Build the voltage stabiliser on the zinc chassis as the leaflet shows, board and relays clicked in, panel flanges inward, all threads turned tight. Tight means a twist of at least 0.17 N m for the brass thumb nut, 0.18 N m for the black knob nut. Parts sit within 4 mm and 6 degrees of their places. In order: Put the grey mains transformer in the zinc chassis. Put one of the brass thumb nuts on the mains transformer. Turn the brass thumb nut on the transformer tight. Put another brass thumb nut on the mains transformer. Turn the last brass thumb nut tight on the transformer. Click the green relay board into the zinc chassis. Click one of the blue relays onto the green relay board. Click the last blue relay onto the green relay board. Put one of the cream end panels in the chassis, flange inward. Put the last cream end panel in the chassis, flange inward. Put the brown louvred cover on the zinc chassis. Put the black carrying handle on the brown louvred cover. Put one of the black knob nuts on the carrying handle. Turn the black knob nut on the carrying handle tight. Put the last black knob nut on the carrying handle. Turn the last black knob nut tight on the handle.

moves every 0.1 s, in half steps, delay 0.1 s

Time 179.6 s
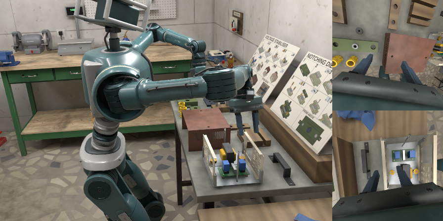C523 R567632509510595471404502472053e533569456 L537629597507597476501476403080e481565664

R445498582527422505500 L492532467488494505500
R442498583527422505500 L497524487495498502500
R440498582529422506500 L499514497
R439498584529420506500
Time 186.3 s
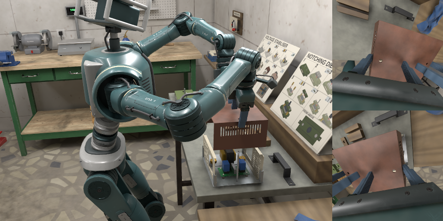C523 R554609490498595530506530405082e507578420 L553610524503596471509471405082e518548607

R499538506 L500534464
R496548516e490512493 L498544472
R494552520 L498548477
R494552520 L498548477
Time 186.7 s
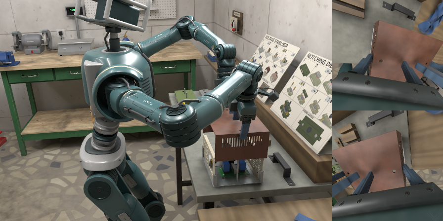C523 R555619487498595530506530405082e504581417 L553619520503595470509470405082e520552604

R496552521 L498548477
R495550522 L497548479
R494542521 L497540479
R494530521 L497528479
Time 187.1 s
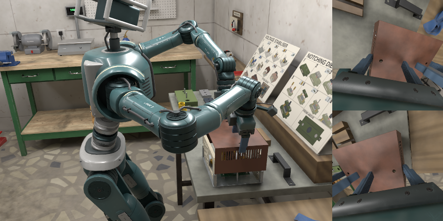C523 R555631487498595530506530405082e503584416 L553631520503595470509470405082e522557603

R495516522 L500514478
R496506521 L500502478
hold
hold
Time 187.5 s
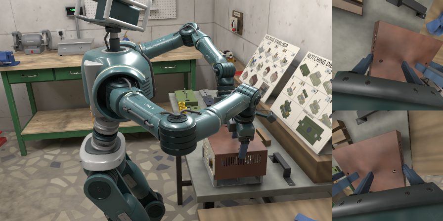C523 R555635487498595530506531405082e503586416 L553635520503595470509470405082e523559602

hold
R493500523 L495498479
R491504522 L492502480
R491504522 L493502478
R494502521 L497500479
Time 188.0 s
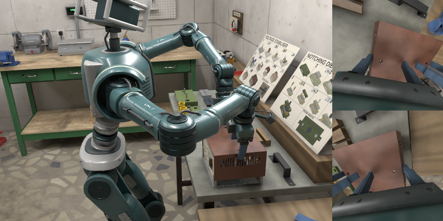C523 R554636487498595530506530405082e502586416 L552637520503595470509470405082e523559603

R495506522 L497502479
R495508522 L499504479
R496512521 L500508478
R496514521 L500510478
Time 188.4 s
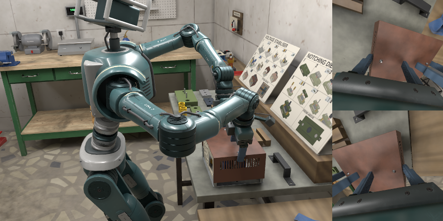C523 R554639487498595530506530405082e502587416 L552639520503595470509470405082e524560602

R496514521 L498510477
R495510522509496500500 L497508479
R495504522
L499500479
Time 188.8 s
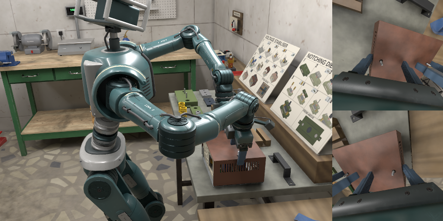C523 R554641487498595530507530405082e502588416 L552642520504595470509470405082e524562602

R497504523511498501500
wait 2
R497504519 L498500481
R497504514 L498500486
R497502505 L499500493
R499500497 L497498501e497496514
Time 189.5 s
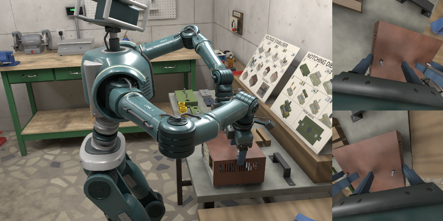C523 R554641486498595530507530405081e502588416 L552642520504595469509469405081e524562602

R500490491 L498494508
R500474487 L498484513
R503454486499498497500 L500468509
R507444481491494491500 L501456503
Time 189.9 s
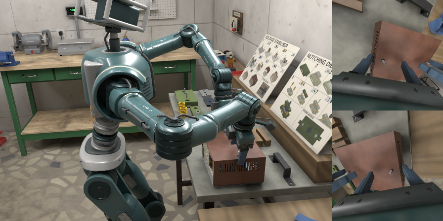C523 R554639485497594534508534406080e500588415 L551640522504594466509466406080e523561605

R515442458477484479500 L500448491
R523448433464476468500e486472493 L502446483e496488498
R531456417455472461500 L502456479e497484485
R535466414452470458500 L502472479e497484480
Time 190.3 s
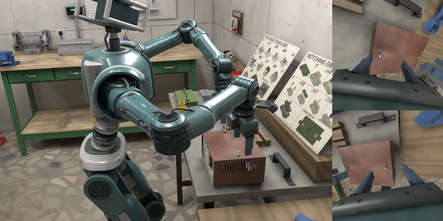C523 R557627476509598519522517404080e498583413 L552630520504594466509465407080e522557606

R528476431461474467500 L500486487
R516482455473482477500
R508492479486492488500 L502500501
R504498493
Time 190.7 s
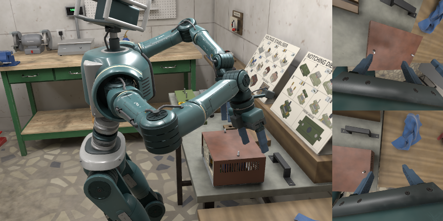C523 R562621461532595495539482410080e493581411 L552626517504594466509465407080e521555603

hold
hold
B499500500
B491500500
B477500500
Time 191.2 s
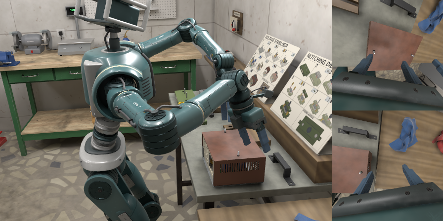C523 R563621460534594493539479410080e492581411 L552626517504594466509465407080e521555603

B462500501
B451500501
B446500501
B446501501
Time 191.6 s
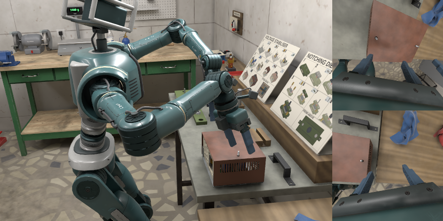C523 R552621459533594493539479410080e478581409 L541626516504594466509465407080e507555602

B453501501
B465500500
B480500500
B494499497
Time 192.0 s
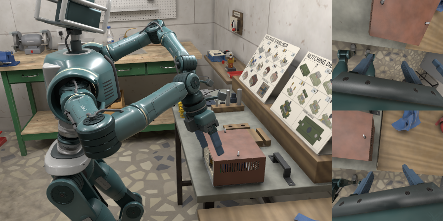C523 R528620457534594493539479410080e458581408 L517625515504594466509465407080e486555601

B502496486
B503491470
B502487454
B502483442
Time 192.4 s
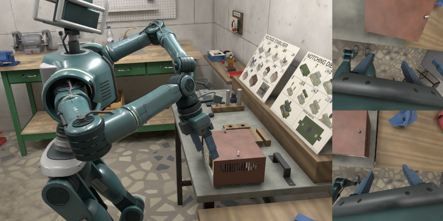C523 R524621451533594491536479409080e451581404 L516626509502594465506465406080e488555595

B502481434
B502481432
B502481434
B502483440
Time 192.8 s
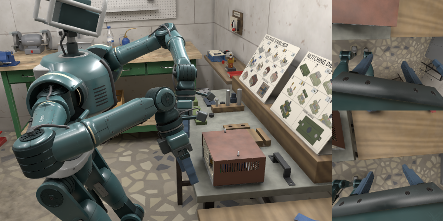C523 R510621426532594486520479404080e427581390 L511626484497594466490465407080e500555571

B502486451
B501491466
B501495482
B504501495
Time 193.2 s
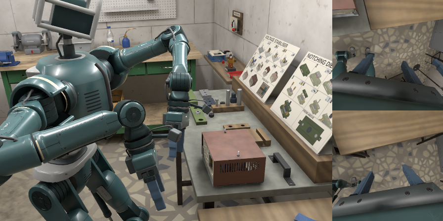C523 R492621403529594481504480402080e407581382 L502626460491594467475466410080e505555550

B515507501
R504500502 B530513501
B543518500
B549520499
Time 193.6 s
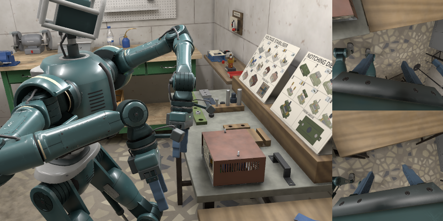C523 R496621402529594481502479402080e412581383 L507625459491594467473466410080e512555550

B550521499
B544519500
B534514500
B520508500
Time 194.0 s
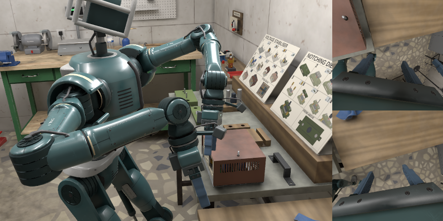C523 R519621404528594481502479402080e435581385 L531626461490594467473465410080e535555553

hold
hold
L496498500
hold
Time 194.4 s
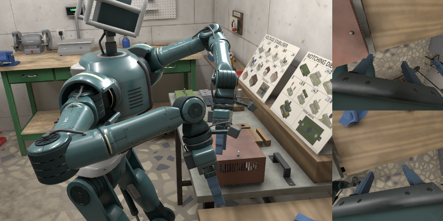C523 R524621405528594481502479402080e440581386 L536626462490594467473465410080e541555553

hold
hold
hold
L514502512500508496460
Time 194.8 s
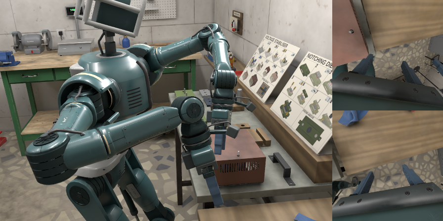C523 R524621405528594481502479402080e440581386 L536626462490594467473465410080e540555553

L531504527501516494460
L554504548502528487463
L572506561502538483500
L584508572503544481500
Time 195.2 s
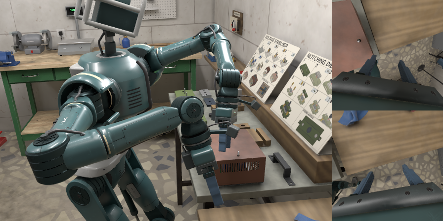C523 R524621405529594481502479402080e440581386 L542626467492595468461468414057e542556558

L589508577502546479500
L591508578500548478500
L591508578499548479500
L593508577497548479500
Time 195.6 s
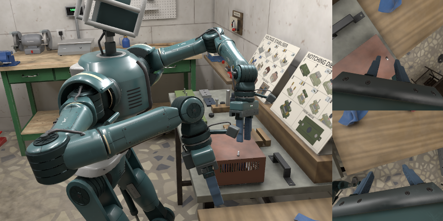C523 R524621405529594481502479402080e440581386 L561628484497596471430477433038e545561572

L592510574495548479500
L591508573493548478500
L590510570490548479500e498528548
L582522560489546481500
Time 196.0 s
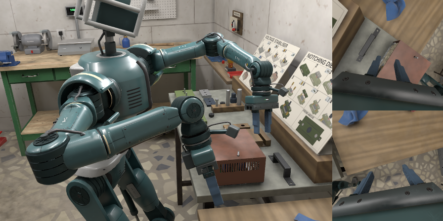C523 R524621405529594481502479402080e440581386 L579630498501595469410487458038e546568584

L574538544492540485500
L554560518495528488500
L532574494497516492500
L515574479498508495500
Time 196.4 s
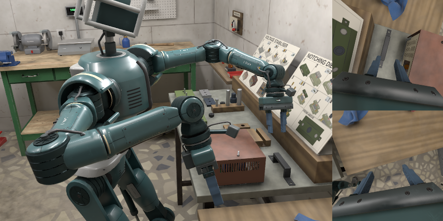C523 R524621405528594481502479402080e440581386 L597638511502593462401498490038e547577588

L506566474
L501546480
L500526487
L498512495
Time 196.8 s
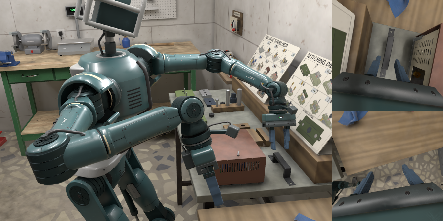C523 R524621405528594481502479402080e440581386 L599652506502592461400500494038e548585582

hold
L502498501
hold
hold
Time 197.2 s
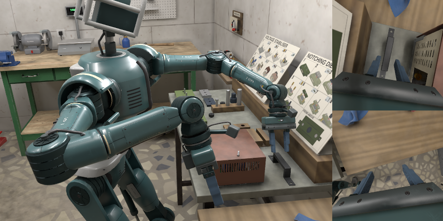C523 R524621405528594481502479402080e440581386 L599654505503592461400500494038e548586581

hold
L501514494
L502528487
L503538481498498499500
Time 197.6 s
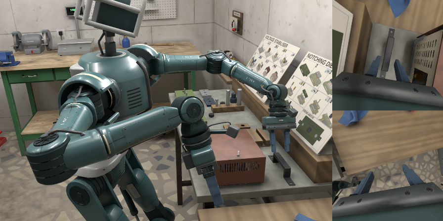C523 R524621405528594481502479402080e440581386 L599654505503592461400500493038e548586580

L503540481
L502532487
L500520491
L500508496
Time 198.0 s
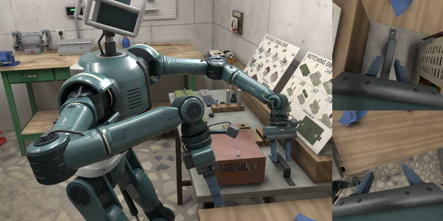C523 R524621405528594481502479402080e440581386 L600662502503592461400500493038e548591576

hold
hold
L500500500500500500474
hold
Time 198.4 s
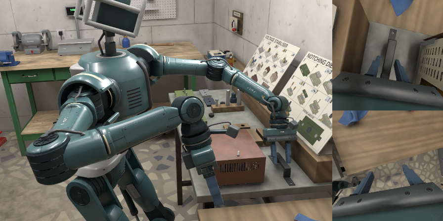C523 R524621405528594481502479402080e440581386 L600664501503592461400500493038e548592575

hold
hold
hold
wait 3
L500482500
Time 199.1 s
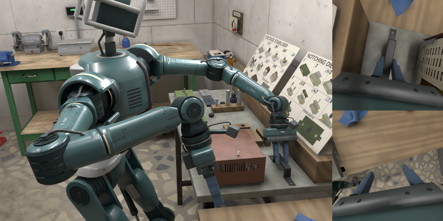C523 R524621405528594481502479402080e440581386 L600664501503592461400501493021e548592575

L500460500
L502426501
L499400502
L491384500e498432517
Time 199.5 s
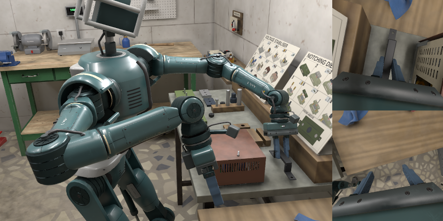C523 R524621405528594481502479402080e440581386 L600655501504592461400501493021e549587577

L478384500
L452404502
L426428505
L402456504502498501500
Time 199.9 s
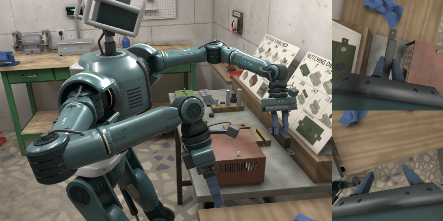C523 R524621405528594481502479402080e440581386 L594631501504592461400501492021e547573583

L384478504
L377494504
L377500504e483472534
L388504504
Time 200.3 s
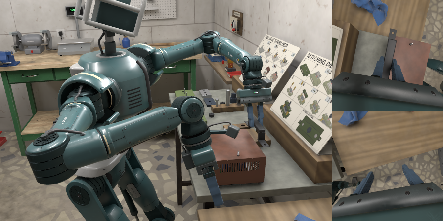C523 R524621405528594481502479402080e440581386 L571625502504592461400501491021e544566594

L404506503
L436508501
L466508501
L485504499
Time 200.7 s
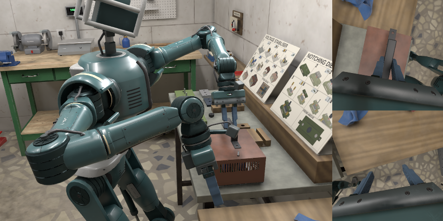C523 R524621405528594481502479402080e440581386 L552626502504592461400501492021e541562597

hold
L500500500
hold
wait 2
L503500499
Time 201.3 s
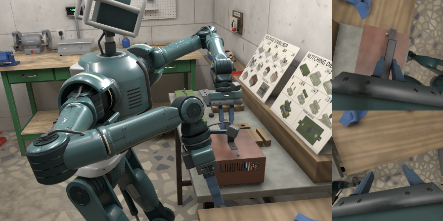C523 R524621405528594481502479402080e440581386 L549627502504592461400500492021e541562598

L504502500
L506504501
L508506502
L511506501500498500500
